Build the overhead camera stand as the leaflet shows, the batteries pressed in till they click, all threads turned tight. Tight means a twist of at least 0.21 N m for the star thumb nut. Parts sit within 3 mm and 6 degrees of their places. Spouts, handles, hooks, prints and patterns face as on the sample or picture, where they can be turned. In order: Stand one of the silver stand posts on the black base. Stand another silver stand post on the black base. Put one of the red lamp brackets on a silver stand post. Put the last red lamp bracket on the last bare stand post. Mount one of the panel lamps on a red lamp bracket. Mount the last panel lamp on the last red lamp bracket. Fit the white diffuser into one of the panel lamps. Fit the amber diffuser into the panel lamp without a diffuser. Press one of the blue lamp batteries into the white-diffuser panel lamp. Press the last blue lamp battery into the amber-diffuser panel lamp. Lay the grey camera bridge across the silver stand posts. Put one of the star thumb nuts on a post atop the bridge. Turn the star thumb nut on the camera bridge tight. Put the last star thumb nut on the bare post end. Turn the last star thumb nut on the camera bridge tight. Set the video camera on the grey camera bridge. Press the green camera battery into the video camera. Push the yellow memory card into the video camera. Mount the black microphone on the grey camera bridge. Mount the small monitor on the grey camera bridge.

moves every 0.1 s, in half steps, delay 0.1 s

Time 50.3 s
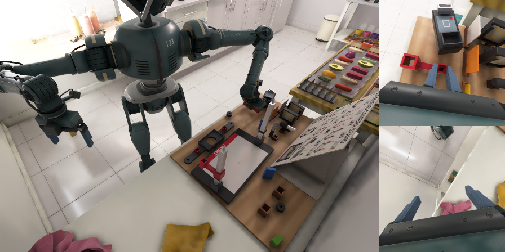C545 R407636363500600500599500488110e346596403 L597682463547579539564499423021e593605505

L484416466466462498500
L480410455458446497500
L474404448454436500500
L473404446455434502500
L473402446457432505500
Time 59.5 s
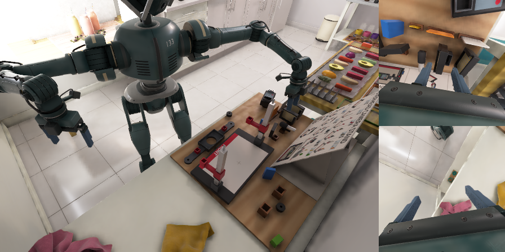C545 R407636363500600500599500488110e346597403 L631667446511598486576500565048e589603518

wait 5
L498500500
hold
hold
hold
L501516496
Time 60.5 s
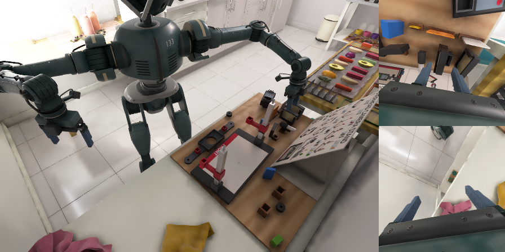C545 R407636363500600500599500488110e346597403 L631667446511598486576500565048e589603518

L501530494
L501538492
L503536490500502500500
L505532491
L503524492
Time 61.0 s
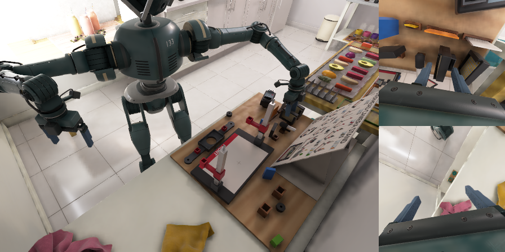C545 R407636363500600500599500488110e346597403 L632676444511598486576500565048e590604515

L502514496
hold
hold
hold
L500498500500500498466
hold
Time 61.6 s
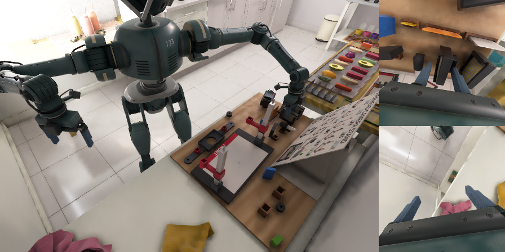C545 R407636363500600500599500488110e346597403 L632678443512598486576500565048e591604513

L500500500
hold
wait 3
L500500500500500500494
hold
hold
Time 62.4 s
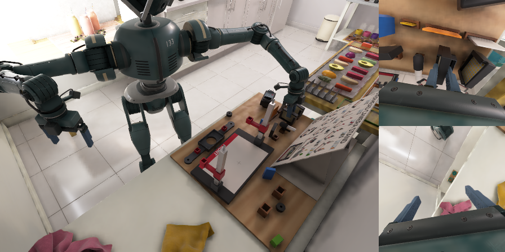C545 R407636363500600500599500488110e346597403 L632678443512598486576499565019e591604513

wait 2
L500486498
L499468496500502500500
L499452496
L493446495
L469442488500498500500
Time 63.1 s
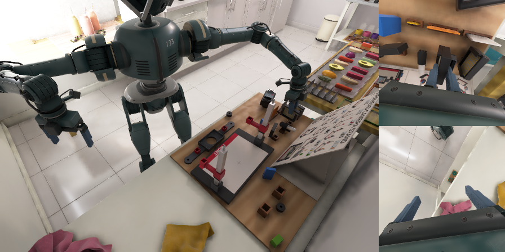C545 R407636363500600500599500488110e346597403 L632670442512598486577500564019e591604514

L440442480500496500500
L415444475500496500500
L397446469500494500500
L388446465500494500500
L386446463498494500500
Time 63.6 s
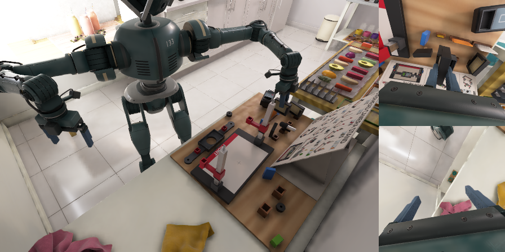C545 R407636363500600500599500488110e346597403 L608654435514598487574499568019e590602516

L390448466498494500500
L395450468500494502500
L413460473500494502500
L432474479
L455492486500498502500
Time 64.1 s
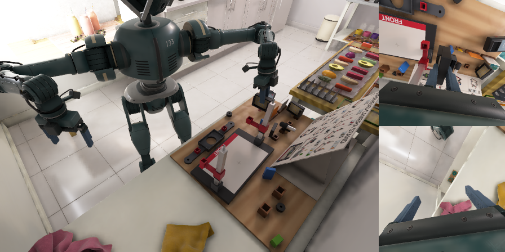C545 R407636363500600500599500488110e346597403 L583642427514598487570500571019e593601506

L479508493
L492510497
hold
hold
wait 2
L493500493e501494492
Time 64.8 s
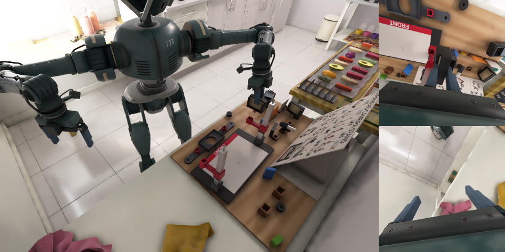C545 R407636363500600500599500488110e346597403 L580643426514598487570500572019e593602504

L486502484e502492482
L481504477500500498500
L477504475
L479504477
L484502484
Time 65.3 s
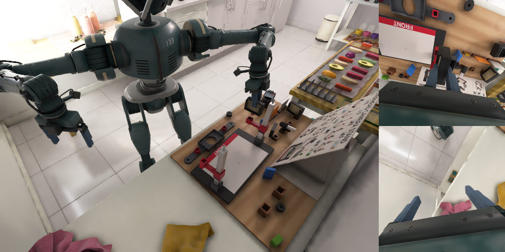C545 R407636363500600500599500488110e346596403 L576644422514598487570499572019e594601498

L489502491498500500500
L495504495
L498506498
L500510498
L500514500
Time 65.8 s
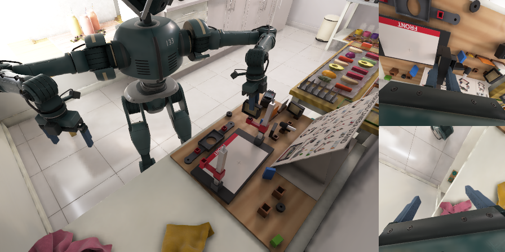C545 R407636363500600500599500488110e346596403 L573645419515598486570500572019e594601495

L500516502
L500518502
L500518500
L500516498
L500512500
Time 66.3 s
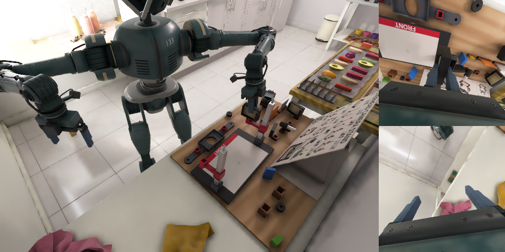C545 R407636363500600500599500488110e346596403 L573650419515598486570500572019e594602495

hold
hold
hold
L502500500500500500514
hold
hold
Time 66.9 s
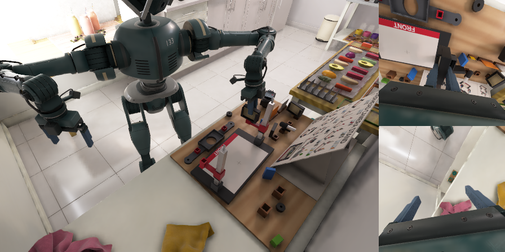C545 R407636363500600500599500488110e346596403 L573651419514598486570500572024e594602495

hold
hold
hold
hold
hold
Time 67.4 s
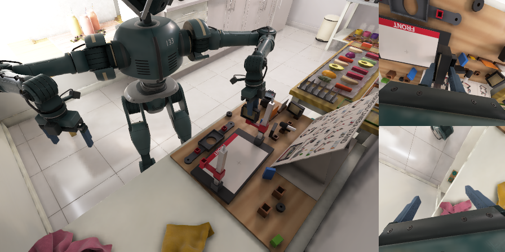C545 R407636363500600500599500488110e346596403 L574651419515598486570500572033e594602495

hold
hold
hold
hold
hold
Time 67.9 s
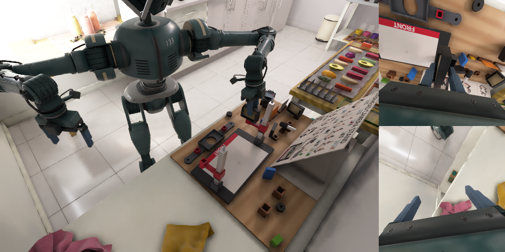C545 R407636363500600500599500488110e346596403 L573651419515598486570500572033e594602495

L498486502500500500515
L494470503
L491454505
L493448507502500500500
L503456510502490502500
